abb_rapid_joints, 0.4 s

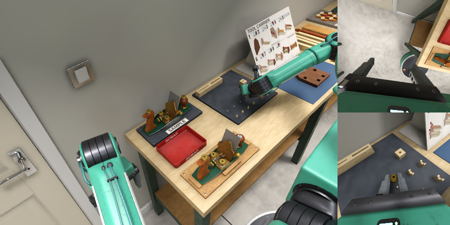R joints 108 53 -117 123 -133 87 109, 597 -324 50, 60 -41 -69, -56 -83 1, 23. L joints 161 73 -139 98 110 -108 20, 463 528 260, 0 0 -100, 0 -100 0, 110. Torso joints 508. Base. Camera 90 627 894, 56 -46 -69, -69 -72 -9
T_ROB_R: MoveAbsJ [108.0,53.1,-117.3,123.3,-133.2,87.2,109.4], vmax, fine, tool0;
T_ROB_R: g_MoveTo 22.8;
T_ROB_L: MoveAbsJ [161.3,73.0,-138.5,98.1,110.0,-108.5,20.1], vmax, fine, tool0;
T_ROB_L: g_MoveTo 110.0;
Set_torso [508.2];
Set_base [0.0,0.0,0.0];

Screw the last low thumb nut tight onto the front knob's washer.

T_ROB_R: MoveAbsJ [109.8,53.1,-110.1,107.2,-96.2,82.1,87.5], vmax, fine, tool0;
T_ROB_R: g_MoveTo 0.0;
T_ROB_L: MoveAbsJ [161.4,72.8,-138.5,97.8,110.2,-108.6,20.0], vmax, fine, tool0;
Set_torso [505.6];
Set_base [-0.1,-0.1,0.0];
